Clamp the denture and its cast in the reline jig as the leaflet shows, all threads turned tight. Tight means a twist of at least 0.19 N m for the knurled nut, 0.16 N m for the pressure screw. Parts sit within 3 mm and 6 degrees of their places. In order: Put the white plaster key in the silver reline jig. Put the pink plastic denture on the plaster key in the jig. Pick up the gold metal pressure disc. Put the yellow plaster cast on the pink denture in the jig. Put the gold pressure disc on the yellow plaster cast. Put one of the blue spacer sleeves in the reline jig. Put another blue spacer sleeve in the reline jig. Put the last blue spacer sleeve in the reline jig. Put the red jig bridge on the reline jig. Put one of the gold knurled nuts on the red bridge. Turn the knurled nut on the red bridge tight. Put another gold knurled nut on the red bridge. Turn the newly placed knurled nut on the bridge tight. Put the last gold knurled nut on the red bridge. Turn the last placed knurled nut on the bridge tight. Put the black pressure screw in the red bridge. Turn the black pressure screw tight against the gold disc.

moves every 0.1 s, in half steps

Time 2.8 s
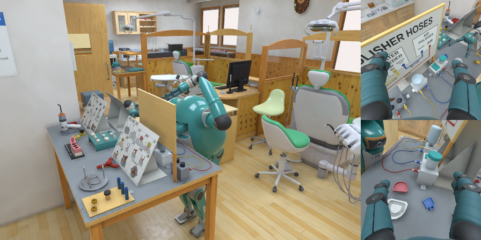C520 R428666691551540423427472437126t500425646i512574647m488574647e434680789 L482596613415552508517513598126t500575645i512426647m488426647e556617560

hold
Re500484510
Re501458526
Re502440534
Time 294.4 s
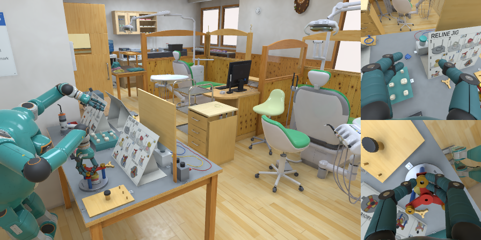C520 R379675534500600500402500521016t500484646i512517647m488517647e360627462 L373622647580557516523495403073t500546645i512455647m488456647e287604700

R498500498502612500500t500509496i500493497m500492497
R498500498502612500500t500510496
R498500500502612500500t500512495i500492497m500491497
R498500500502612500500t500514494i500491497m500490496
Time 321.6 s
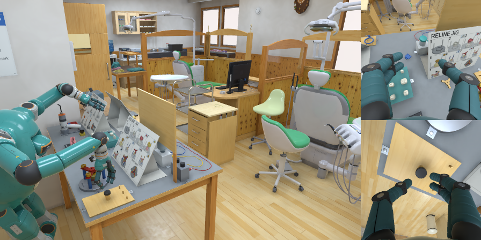C520 R407677511500600500547500588036t500473645i512526647m488526647e356626457 L373622647580557516523495403073t500546645i512455647m488456647e287604700

R498514498t500497500i500503500m500503499
R496532499
R498546498m500503500
R500552500
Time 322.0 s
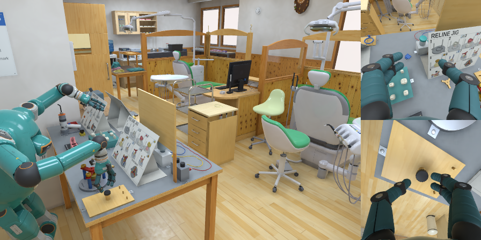C520 R406683511500600500547500588041t500470645i512528647m488528646e356628456 L373622647580557516523495403073t500546645i512455647m488456647e287604700

R500544500
R498528502e500504502
hold
R500502500500500500500
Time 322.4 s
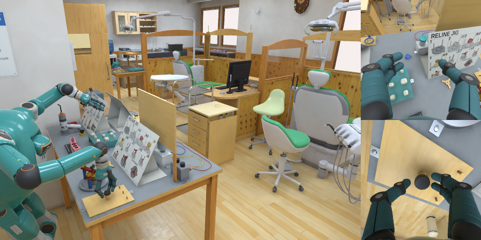C520 R406689511500600500547500588042t500470645i512529647m488529647e356630456 L373622647580557516523495403073t500546645i512455647m488456647e287604700

hold
hold
Rt500504500i500496500m500495500
Rt500512500i500488500m500487500
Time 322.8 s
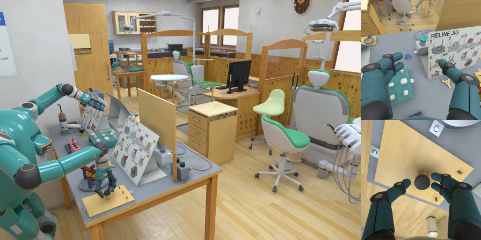C520 R406690511500600500547500588041t500471645i512528647m488529647e356630456 L373622647580557516523495403073t500546645i512455647m488456647e287604700

Rt500512500i500488500
Rt500512500i500488500m500488500
Rt500501499i500499499m500498499
Rt500505497i500497498m500495497
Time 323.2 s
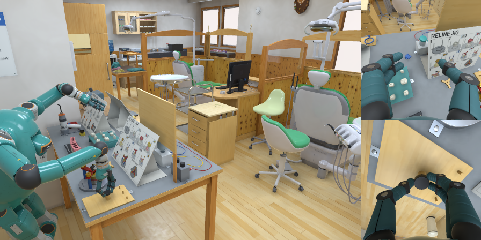C520 R406690511500600500547500588024t500479646i512520647m488521648e356630456 L373622647580557516523495403073t500546645i512455647m488456647e287604700

Rt500510495i500494497m500492496
hold
R500496500t500511496i500492497m500489497
R500482500
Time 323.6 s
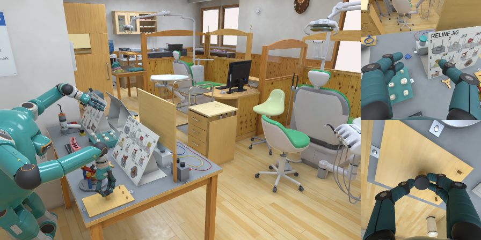C520 R406689511500600500547500588023t500480645i512519646m488520647e356630456 L373622647580557516523495403073t500546645i512455647m488456647e287604700

R500462500t500511496i500491497
R498436502500496500500t500512496i500492498
R495414507498486500500
R485410517498458500500
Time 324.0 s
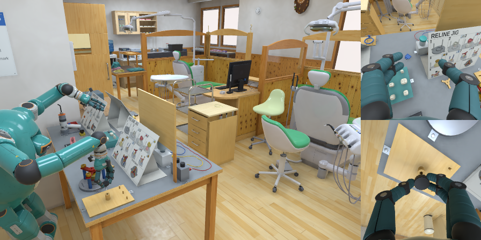C520 R405674512500600500539500592022t500480645i512519646m488520647e356625457 L373622647580557516524495403073t500546645i512455647m488456647e287604700

R477418529498432500500
R474440535498420502500
R473460540498414502500
R471476540498412500500
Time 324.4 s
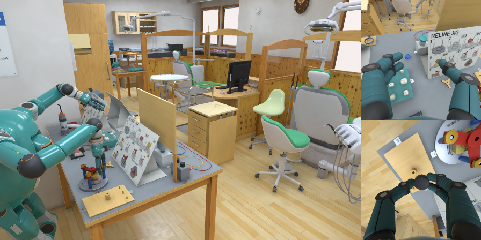C520 R400662520500600500479500598022t500480645i512519646m488520647e359621460 L373622647580557516524495403073t500546645i512455647m488456647e287604700

R471484540498412500500e511492514
R471492540498412500500e510480512
R471496540498412500500e511484514
R470500538500412502500e511498516
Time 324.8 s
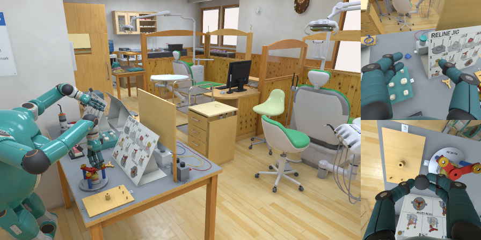C520 R393661529501600499423501564022t500480645i512519646m488520647e361618463 L373622647580557516524495403073t500546645i512455647m488456647e287604700

R472500538500412502500
R470504538498410500500
R471502540498412500500
R473502540500412500500e512486522
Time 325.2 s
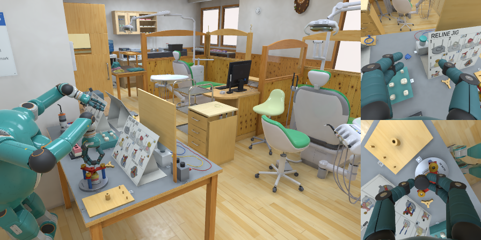C520 R387661537500600500400500503022t500480645i512519646m488520647e364620468 L373622647580557516524495403073t500546645i512455647m488456647e287604700

R473502540500412500500e512484520
R470500538498412500500e513496526
R470502538498414500500
R476500533500424500500
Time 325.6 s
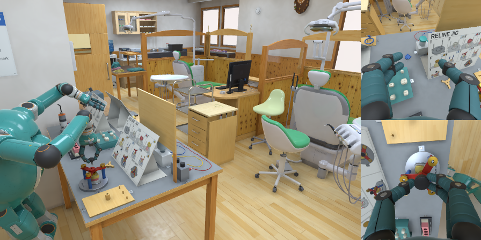C520 R381661545501600500419501442022t500480645i512519646m488520647e367618473 L373622647580557516523495403073t500546645i512455647m488456647e287604700

R480504526500438502500
R487502517500458500500
R492500512500476500500
R497500505500488500500
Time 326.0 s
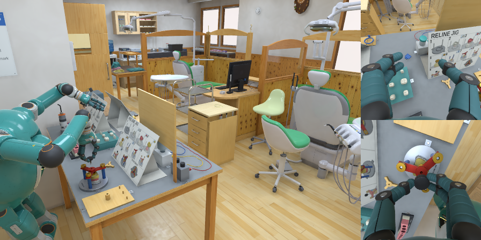C520 R378662549500600501438501422022t500480645i512519646m488520647e369620477 L373622647580557516523495403073t500546645i512455647m488456647e287604700

R498500502500494500500
hold
hold
hold
R500514500498500500500
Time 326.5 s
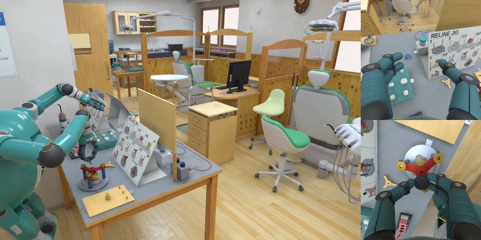C520 R378662549500600501439501421022t500480645i512519646m488520647e369620477 L373622647580557516523495403073t500546645i512455647m488456647e287604700

R500526500
R500530500
R500524500
R500512500
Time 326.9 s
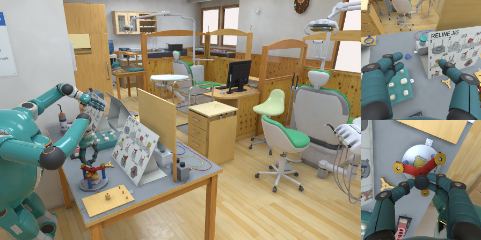C520 R378667549500600500439500421022t500480645i512519646m488520647e369623477 L373622647580557516523495403073t500546645i512455647m488456647e287604700

hold
hold
R500502500
R500508500
R500512500
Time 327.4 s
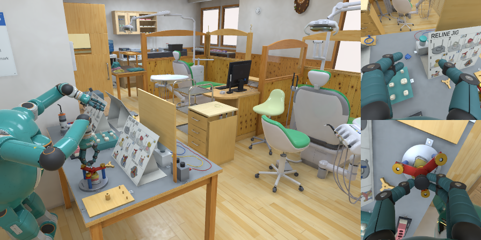C520 R378668549500600500439500421022t500480645i512519646m488520647e369623477 L373622647580557516524495403073t500546645i512455647m488456647e287604700

R500512500
R500510500
R500510500
R500512500
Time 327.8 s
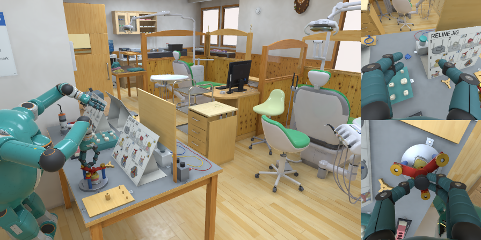C520 R378671549500600500439500421022t500480645i512519646m488520647e369624476 L373622647580557516523495403073t500546645i512455647m488456647e287604700

R500512500
R500512500
R500512500
R498508498
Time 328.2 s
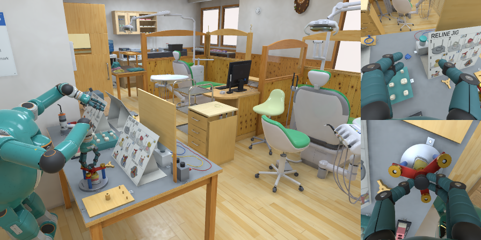C520 R378673549500600500439500421022t500480645i512519646m488520647e368626476 L373622647580557516523495403073t500546645i512455647m488456647e287604700

R500500500
R500500500
hold
hold
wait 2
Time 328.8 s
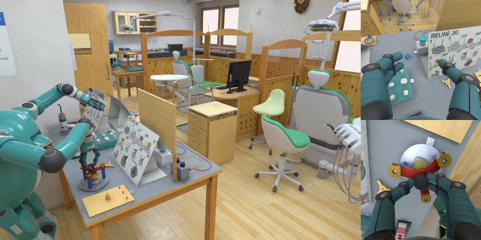C520 R378673549500600500439500421022t500480645i512519646m488520647e368626476 L373622647580557516523495403073t500546645i512455647m488456647e287604700

R498500498500518500500
R498500498500542500500
R498500498502572500500
R498500498502596500500
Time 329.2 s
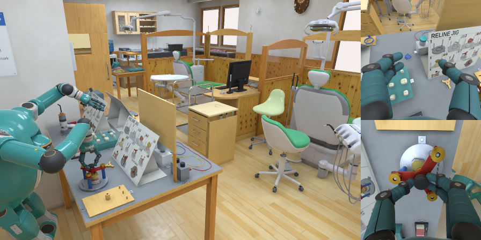C520 R378673549500600500413500450022t500479645i512519646m488520647e368626476 L373622647580557516523495403073t500546645i512455647m488456647e287604700

R498500498502608500500
R498500498502610500500
R498500498502610500500
R496500501502610502500e500494498
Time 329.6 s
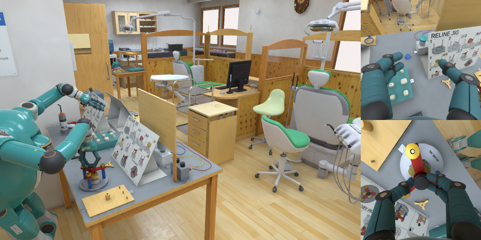C520 R378673549500600500404500528022t500479645i512518646m488519647e368626476 L373622647580557516523495403073t500546645i512455647m488456647e287604700

R496500501502610502500
R496500501502610500500
R496500501502610500500
R496500503502610500500
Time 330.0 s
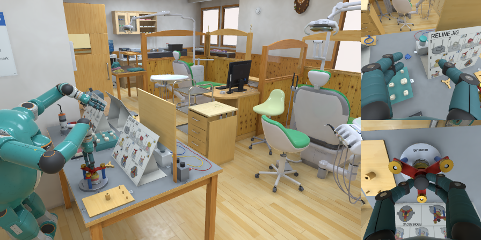C520 R378673549500600500455500589022t500479645i512518646m488519647e368626476 L373622647580557516524495403073t500546645i512455647m488456647e287604700

R496500503502610502500
R498500502502610502500
R498500502502610500500
R498500502502610500500e500494500
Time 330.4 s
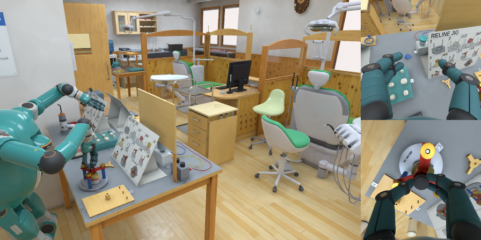C520 R378673549500600500534500594022t500479645i512518646m488520647e368626476 L373622647580557516524495403073t500546645i512455647m488456647e287604700

R498500502504610499500
R499500504504608499500
R501500504502608500500
R501500504502610500500
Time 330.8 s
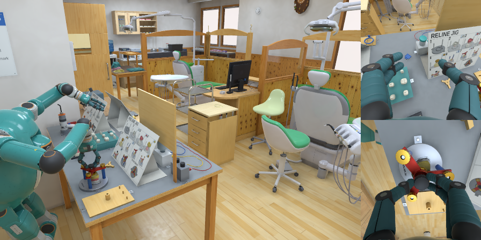C520 R378673549500600500587500549022t500479645i512518646m488520647e368626476 L373622647580557516523495403073t500546645i512455647m488456647e287604700

R500500502502610500500
R500500502502608500500e500496500
R502500502502610500500
R502500502504610499500
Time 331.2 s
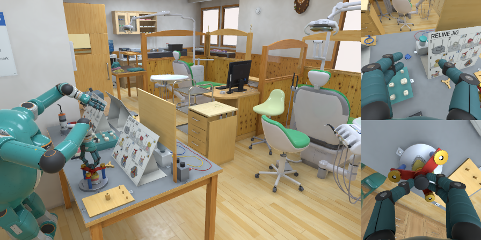C520 R378673549500600500592500460022t500480645i512519646m488520647e368626476 L373622647580557516523495403073t500546645i512455647m488456647e287604700

R502500502504610499500
R502500500502610500500
R502500500502610500500e502494500
R502500500502602500500
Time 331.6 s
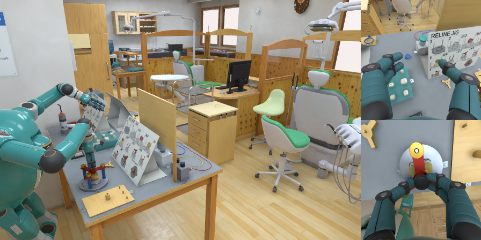C520 R378673549500600500534500406022t500480645i512519646m488520647e368626476 L373622647580557516524495403073t500546645i512455647m488456647e287604700

R500500500500564500500
hold
R500500500500504500500
hold
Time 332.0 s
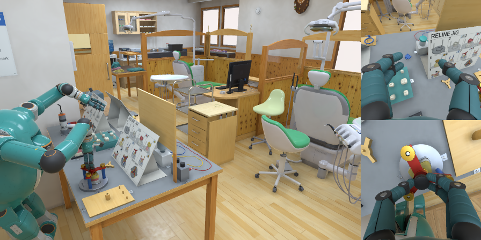C520 R378673549500600500516500401022t500480645i512519646m488520647e369626477 L373622647580557516524495403073t500546645i512455647m488456647e287604700

hold
R500500500500498500500t500509497i500494498m500492497
R500500500500488500500t500503499i500498499m500497499
R500500500500448500500t500499500i500501500m500501500
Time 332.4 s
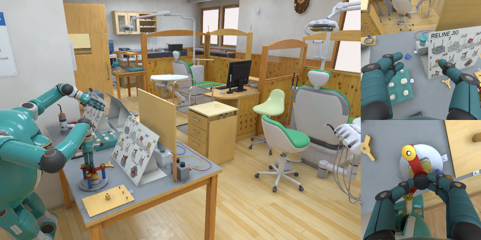C520 R378673549500600500519500402023t500479645i512519646m488520647e369626477 L373622647580557516524495403073t500546645i512455647m488456647e287604700

R500500500498406500500t500498500i500502500m500502500
R500500500498384500500t500497500i500503500m500503500
R498500500498380500500t500497500i500504500m500504500
R498500500498382500500i500503500
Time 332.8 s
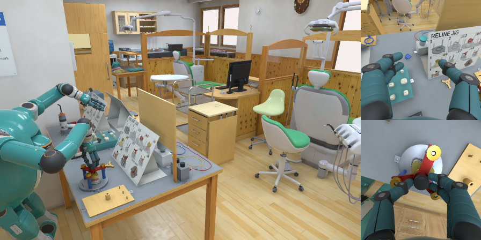C520 R378673549500600500589500454030t500476645i512523647m488524647e369626476 L373622647580557516523495403073t500546645i512455647m488456647e287604700

R498500500498382498500i500502500
R498500500498380500500t500499500i500501500
R500500498498380500500i500501500
R500500498498382500500
